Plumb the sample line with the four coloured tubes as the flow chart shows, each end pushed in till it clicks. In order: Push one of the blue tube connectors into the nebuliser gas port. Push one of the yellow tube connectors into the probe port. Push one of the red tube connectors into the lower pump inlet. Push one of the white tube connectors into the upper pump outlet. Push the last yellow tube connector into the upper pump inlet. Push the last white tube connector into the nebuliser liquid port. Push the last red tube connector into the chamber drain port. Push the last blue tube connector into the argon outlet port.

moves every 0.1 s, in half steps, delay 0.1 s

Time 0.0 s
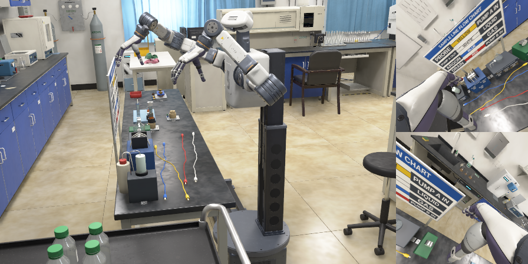C519 R414573742500600500401500487096t515488623i521606624m504606625r487607622l472604602e466555819 L488578648500600500599500513096t515512623i521394624m504394625r487393622l472396602e567586626

hold
R500496500 L500496500
R500488500e500488500 L500488500e500488500
R500476500e500476500 L500476500e500476500
R500464500e498462501 L500464500e500464500
R500452500e500452500 L500452500e500452500
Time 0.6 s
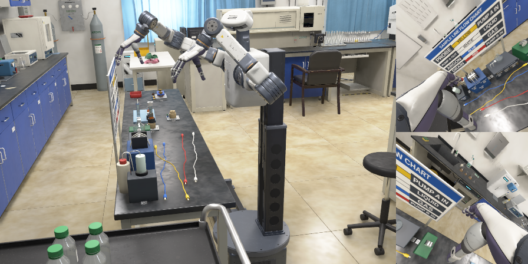C519 R414570742500600500401500487096t515488623i521606624m504606625r487607622l472604602e466551819 L488575648500600500599500513096t515512623i521394624m504394625r487393622l472396602e567582626

R500442500e502446499 L500442500e500442500
R500440500e503444498 L500440500e500440500
R500444500e502448499 L500444500e500446500
R500448500e502450499 L500448500e500448500
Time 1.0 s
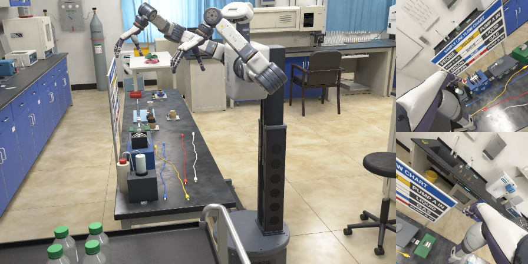C519 R414561742500600500401500487096t515488623i521606624m504606625r487607622l472604602e466543819 L488565648500600500599500513096t515512623i521394624m504394625r487393622l472396602e567573626

R500452500e500452500 L500452500e500452500
R500452500e500452500 L500452500e500452500
R500452500e500452500 L500452500e500452500
R500454500e498454501 L500454500e500454500
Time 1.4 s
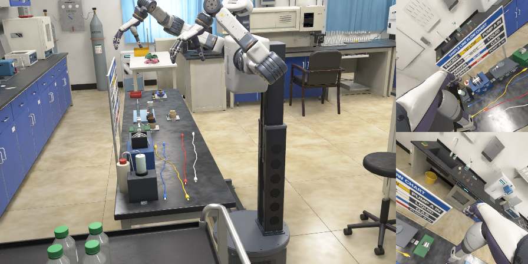C519 R414551742500600500401500487096t515488623i521606624m504606625r487607622l472604602e466534819 L488556648500600500599500513096t515512623i521394624m504394625r487393622l472396602e566564626

R500452500e500452500 L500452500e500452500
R500452500e500452500 L500452500e500452500
R500452500e501452502 L500452500e500452500
R500454500e498454501 L500454500e500454500
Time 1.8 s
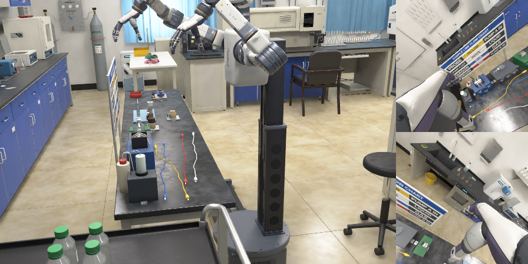C519 R414542742500600500401500487096t515488623i521606624m504606625r487607622l472604602e466524819 L488547648500600500599500513096t515512623i521394624m504394625r487393622l472396602e566555626

R500452500e498450501 L500452500e500452500
R500450500e500448500 L500450500e500450500
R500450500e501448502 L500450500e500450500
R501456502e500454503 L501456502e500456500
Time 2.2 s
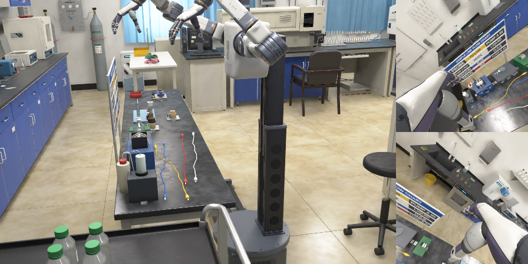C519 R414532742500600500401500487096t515488623i521606624m504606625r487607622l472604602e466513819 L488536648500600500599500513096t515512623i521394624m504394625r487393622l472396602e566543626

R500466500e496460505 L500466500e500466500
R500478500e497474502 L500478500
hold
hold
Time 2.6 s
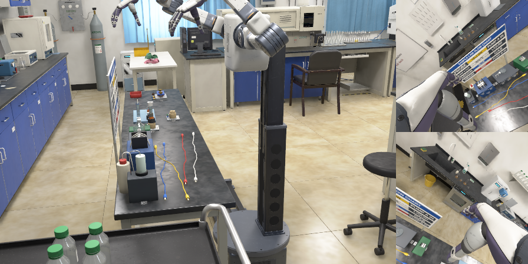C519 R414526743500600500401500487096t515488623i521606624m504606625r487607622l472604602e466507819 L488530648500600500599500513096t515512623i521394624m504394625r487393622l472396602e567538626

hold
hold
hold
hold
B500502500
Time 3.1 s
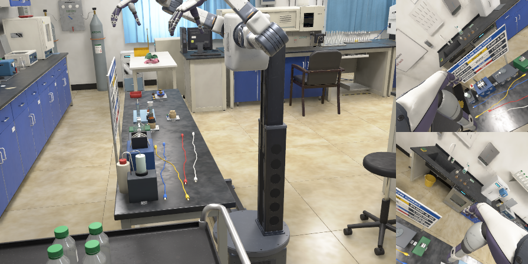C519 R414526742500600500401500487096t515488623i521606624m504606625r487607622l472604602e466507819 L488530648500600500599500513096t515512623i521394624m504394625r487393622l472396602e567538626

L500500500 B500507500
B500513500
B500520500
B499526500
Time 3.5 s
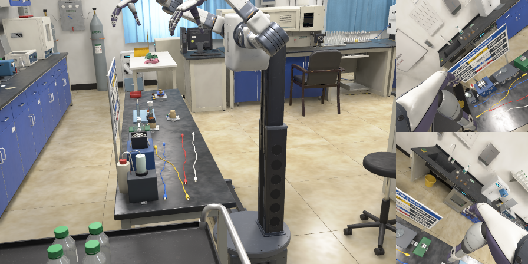C519 R414526739500600500401500487096t515488623i521606624m504606625r487607622l472604602e466507815 L489530645500600500599500513096t515512623i521394624m504394625r487393622l472396602e567538621

B499532500
B500536500
B500542499
B499547499
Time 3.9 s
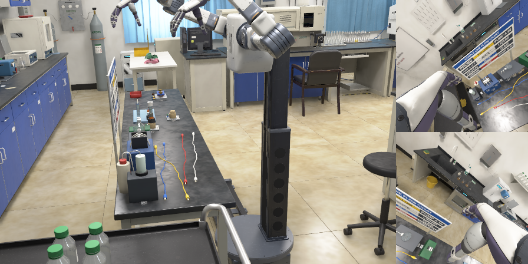C519 R417526724500600500401500487096t515488623i521606624m504606625r487607622l472604602e469507800 L491530630500600500599500513096t515512623i521394624m504394625r487393622l472396602e569538607

B499552499
B499557500
B499561500
B499564500
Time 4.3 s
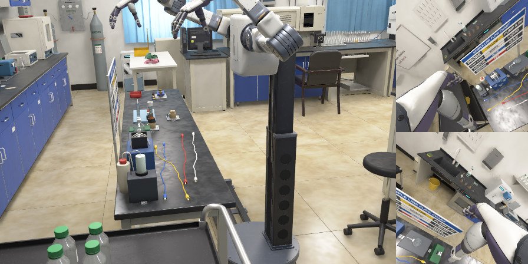C519 R420526705500600500401500487096t515488623i521606624m504606625r487607622l472604602e471507784 L494530611500600500599500513096t515512623i521394624m504394625r487393622l472396602e571538590

B499567500
B499571499
B499574499
B499576499
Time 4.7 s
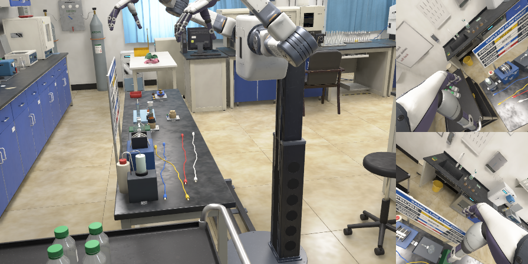C519 R424526678500600500401500487096t515488623i521606624m504606625r487607622l472604602e475507757 L497530583500600500599500513096t515512623i521394624m504394625r487393622l472396602e575538564

B499576500
B499579500
B498579500
B498579499
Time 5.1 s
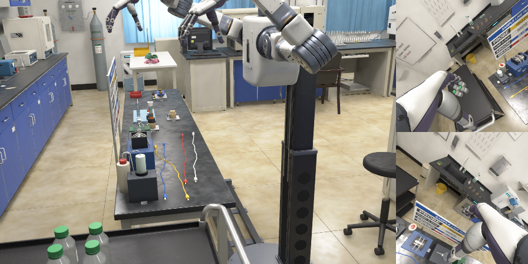C519 R429526642500600500401500487096t515488623i521606624m504606625r487607622l472604602e481507719 L503530547500600500599500513096t515512623i521394624m504394625r487393622l472396602e581538525

B499580499
B499579499
B499577500
B499574500
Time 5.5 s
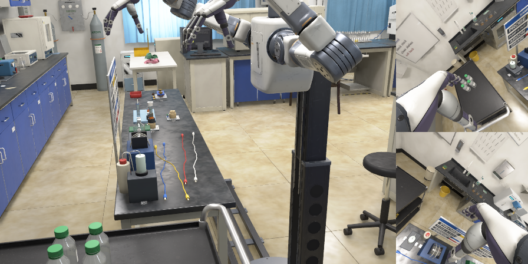C519 R434526610500600500401500487096t515488623i521606624m504606625r487607622l472604602e486507687 L507530516500600500599500513096t515512623i521394624m504394625r487393622l472396602e585538493

B498572500
B498569499
B499566499
B499563499
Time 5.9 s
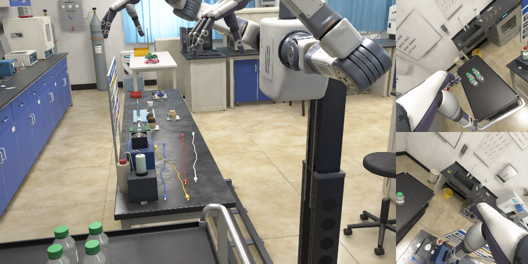C519 R438526585500600500401500487096t515488623i521606624m504606625r487607622l472604602e489507665 L511530491500600500599500513096t515512623i521394624m504394625r487393622l472396602e589538471

B499559500
B499554500
B499550500
B499545500
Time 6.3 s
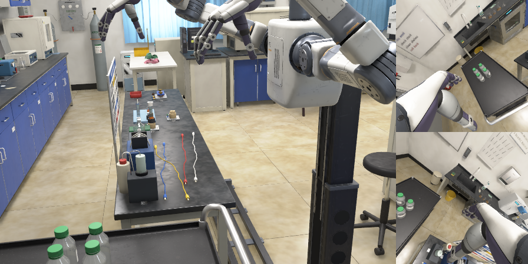C519 R441526562500600500401500487096t515488623i521606624m504606625r487607622l472604602e493507641 L514531467500600500599500512096t515512623i521394624m504394625r487393622l472396602e592538447

B499540500
B499534499
B499529499
B500522500
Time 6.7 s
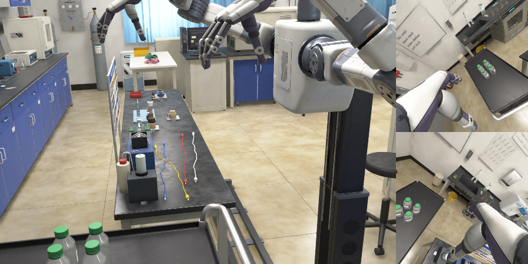C519 R443526547500600500401500488096t515488623i521606624m504606625r487607622l472604602e495507624 L516530451500600500599500512096t515512623i521394624m504394625r487393622l472396602e594538430

B500516500
B500510500
hold
hold
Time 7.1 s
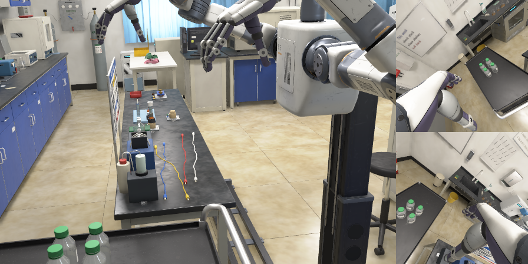C519 R444526540500600500401500488096t515488623i521606624m504606625r487607622l472604602e496507617 L517531445500600500599500512096t515512623i521394624m504394625r487393622l472396602e595538423

hold
Rm500499500
Ri498500500m500485500r500492501l500499501
Ri496500500m500453485r500462496l502480507
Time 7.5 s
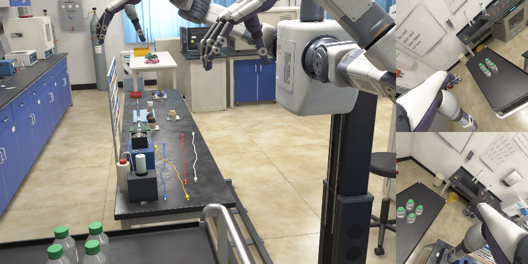C519 R444526542500600500401500488096t515488623i521606624m504605625r487606622l472604602e496507617 L517530447500600500599500512096t515512623i521394624m504394625r487393622l472396602e595538423

Ri495500500m501446465r502438471l505448498
Rm502460454r503448450l507439471
Ri498500500m502484466r503476452l505461452
Rl502488465
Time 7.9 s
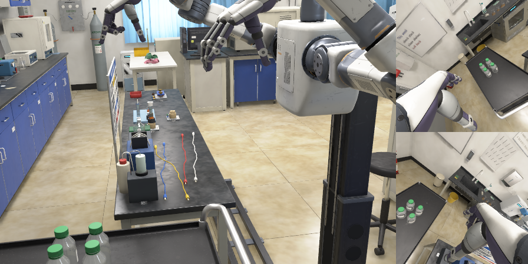C519 R444526541500600500401500488072t515488623i516604624m505546584r490541582l478542587e496507617 L517530446500600500599500512096t515512623i521394624m504394625r487393622l472396602e595538423

Rm501499495l500500484
Rl500501495
R500500497m500500499
R500504493496500498500
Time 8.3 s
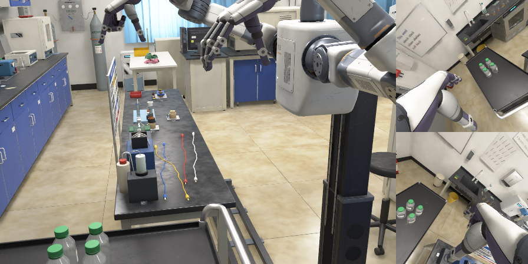C519 R444526541500600500401500488072t515488623i515606624m507544575r490540567l478539561e496507617 L517530446500600500599500512096t515512623i521394624m504394625r487393622l472396602e595538423

R502510486489498496500
R504520475478498491500
R508526464468498487500
R514528452458498481500
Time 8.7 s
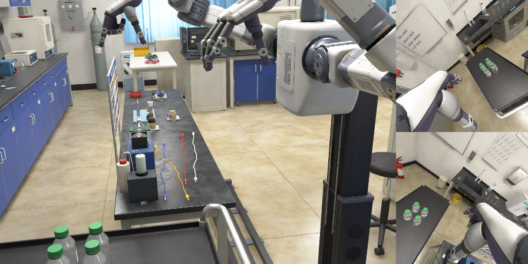C519 R445529536505599488401503486072t515488623i515606624m506544574r490540567l478539560e495511618 L517530446500600500599500512096t515512623i521394624m504394625r487393622l472396602e595538423

R520528443448500474500e483548518
R523524438441502467500e483554520
R528516434430504460500e482566526
R531506437424506452500e482578526
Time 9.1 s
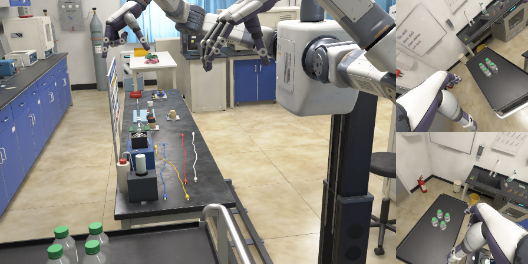C519 R450533523523585453403517483072t515488623i515606624m506544574r490540567l478539560e491521621 L517530446500600500599500512096t515512623i521394624m504394625r487393622l472396602e595538423

R531490445417510442500e484588529
R528474457411514434500e489598536
R521456472407516422500e495606536
R519446488406514413500e501608534
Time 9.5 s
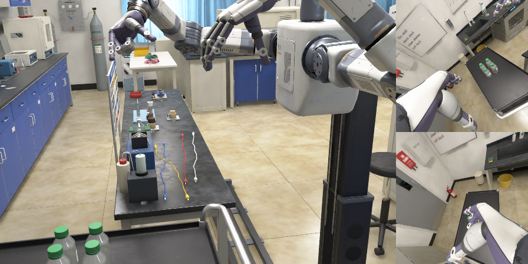C519 R455528513541542419411540476072t515488623i515606624m506544574r490540567l478539560e489533626 L517530446500600500599500512096t515512623i521394624m504394625r487393622l472396602e595538423

R517438502403510400500e507616527 L500500500
R515436516402504391500e514622519
R502438533402498381500e523626510
R483450555400494372500e531628505
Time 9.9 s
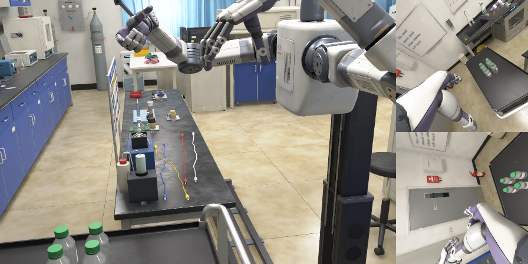C519 R458514514536460416445564446072t515488623i515606624m506544574r490540567l478539560e490554631 L517530446500600500599500512096t515512623i521394624m504394625r487393622l472396602e595538423

R457470577401492364500e541628502
R431504599403492360500e551628502
R413542614405490356500
R403586622407490355500
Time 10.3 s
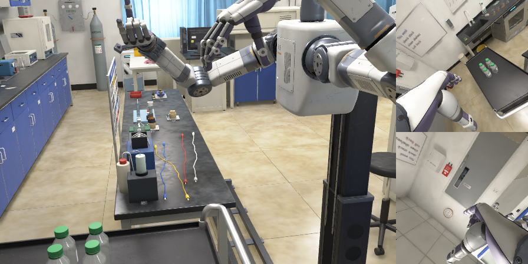C519 R447507531476411461499541409072t515488623i515606624m506544574r490540567l478539560e497577632 L517530446500600500599500512096t515512623i521394624m504394625r487393622l472396602e595538423

R408630621410492355500
R420668614411494357500
R445700603415496359500
R476718588419496364500e598592502
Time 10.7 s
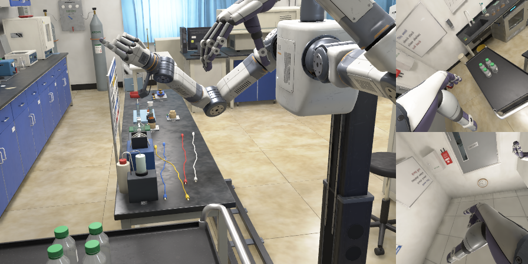C519 R426540557405469502509467406072t515488623i515606624m506544574r490540567l478539560e515602635 L517530446500600500599500512096t515512623i521394624m504394625r487393622l472396602e595538423

R506728578422500368500e604582505
R532726573426504373500e604572510
R553718578431512380500e601556522
R568702584436518388500e597542533
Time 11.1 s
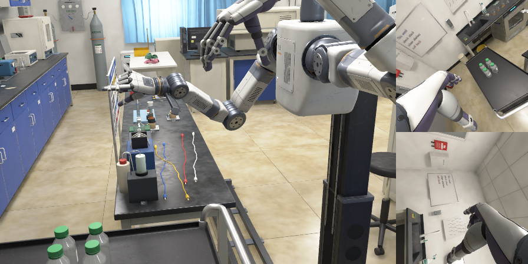C519 R429580570409542500470436429072t515488623i515606624m506544574r490540567l478539560e529613636 L517530446500600500599500512096t515512623i521394624m504394625r487393622l472396602e595538423

R575680591442524396500e590530540
R582656591450526405500e584520542
R587634587456530413500e577512543
R587610577463530423500e570506540
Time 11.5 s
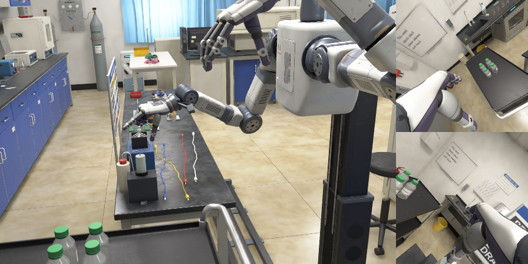C519 R446615586453587485422451460072t515488623i515606624m506544574r490540567l478539560e547620643 L517530446500600500599500512096t515512623i521394624m504394625r487393622l472396602e595539423

R583588565468528434500e559502536
R578570554474524442500e551500532
R568554544480522453500e542498526
R555538534487518462500e533496521
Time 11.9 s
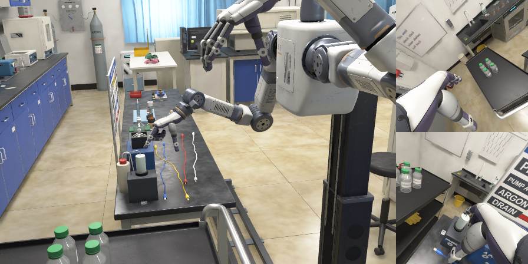C519 R463631598489595471403483483072t515488623i515606624m506544574r490540567l478539560e560620650 L517530446500600500599500512096t515512623i521394624m504394625r487393622l472396602e595539423

R542528526490514473500e525496517
R528516517494508482500
R514510509497504490500
R504502502
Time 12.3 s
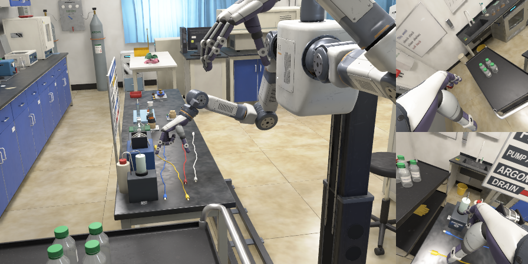C519 R471636602502594465400499492072t515488623i515606624m506544574r490540567l478539560e565620654 L517530446500600500599500512096t515512623i521394624m504394625r487393622l472396602e595539423

hold
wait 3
R502500499
hold
hold
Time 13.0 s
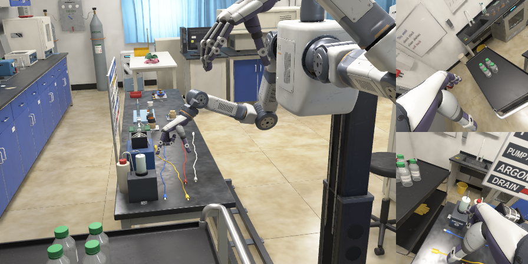C519 R472637602503594465400500492072t515488623i515606624m506544574r490540567l478539560e565620654 L517530446500600500599500512096t515512623i521394624m504394625r487393622l472396602e595538423

R500514497502498499500
R501530494506498498500
R500542493509496498500
R500544493510498497500
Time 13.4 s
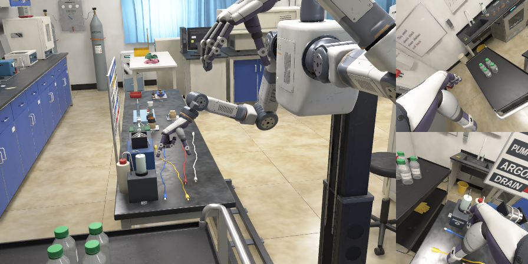C519 R472640602504594467400501491072t515488623i515606624m506544574r490540567l478539560e566620654 L517530446500600500599500512096t515512623i521394624m504394625r487393622l472396602e595538423

R500542493510496497500
R501542494510496497500
R501540494509496498500
R501542494509498498500
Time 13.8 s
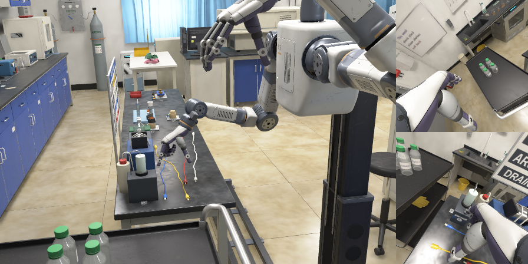C519 R472648601506596474401503489072t515488623i515606624m506544574r490540567l478539560e565621652 L517530446500600500599500512096t515512623i521394624m504394625r487393622l472396602e595538423

R502542493509498498500
R501542494509498498500
R501544492509496498500
R500542493510496497500
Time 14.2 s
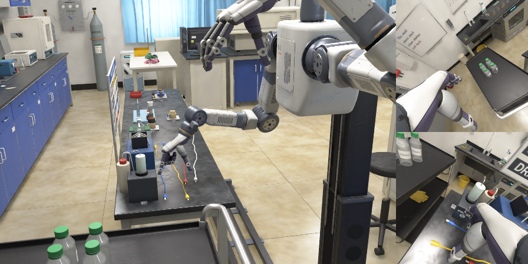C519 R472656600508598479401505488072t515488623i515606624m506544574r490540567l478539560e566621650 L517530446500600500599500512096t515512623i521394624m504394625r487393622l472396602e595538423

R501542494510496497500
R500542497509498498500
R502542496506498498500
R502538496
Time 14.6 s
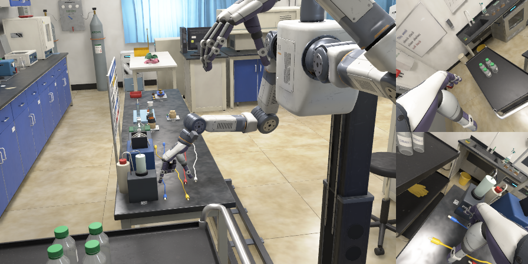C519 R472665599510598486401508486072t515488623i515606624m506544574r490540567l478539560e565622648 L517530446500600500599500512096t515512623i521394624m504394625r487393622l472396602e595538423

R500528497
R500518500
R500508500
hold
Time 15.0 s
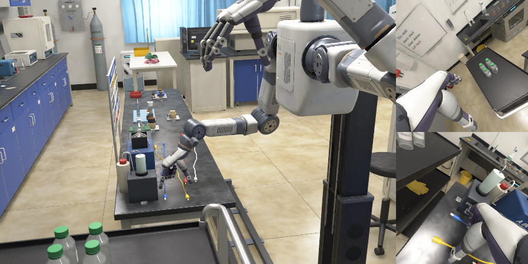C519 R472669599510599486401508485072t515488623i515606624m506544574r490540567l478539560e565623647 L517530446500600500599500512096t515512623i521394624m504394625r487393622l472396602e595538423

hold
hold
R500500500
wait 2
R499512498
R500522497
R499526496
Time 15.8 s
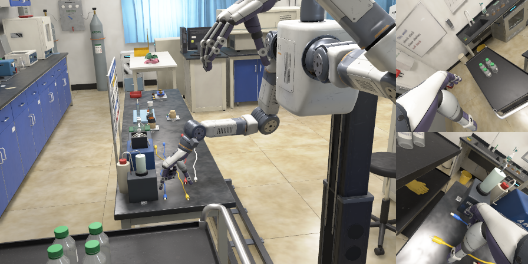C519 R472671598510599486401508485072t515488623i515606624m506544574r490540567l478539560e565623647 L517530446500600500599500512096t515512623i521394624m504394625r487393622l472396602e595538423

R500520497
R499512498
hold
hold
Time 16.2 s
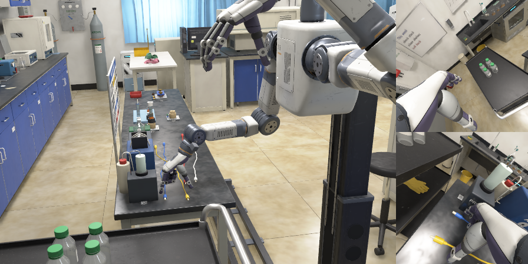C519 R472674598510599486401508485072t515488623i515606624m506544574r490540567l478539560e565623646 L517530446500600500599500512096t515512623i521394624m504394625r487393622l472396602e595538423

hold
R502502499
R502506499
R502510499
R500512500
R500510500
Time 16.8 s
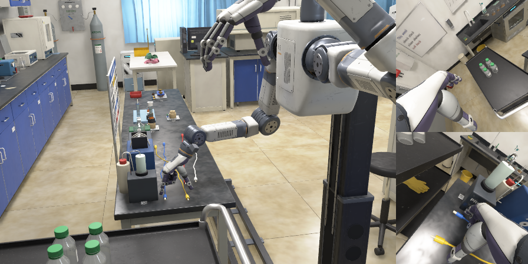C519 R472675598510599486401508485072t515488623i515606624m506544574r490540567l478539560e566623646 L517530446500600500599500512096t515512623i521394624m504394625r487393622l472396602e595538423

R500510500
R500508500
R500506500
hold
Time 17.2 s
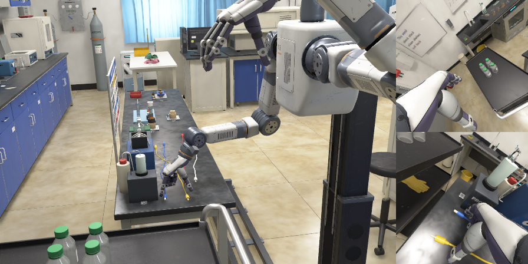C519 R472677598510599486401508485072t515488623i515606624m506544574r490540567l478539560e566623645 L517530446500600500599500512096t515512623i521394624m504394625r487393622l472396602e595538423

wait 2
R511500502t500511502i500489502
R522500503
R535500507t500512500i500487499
R535498507t500509496i500489492
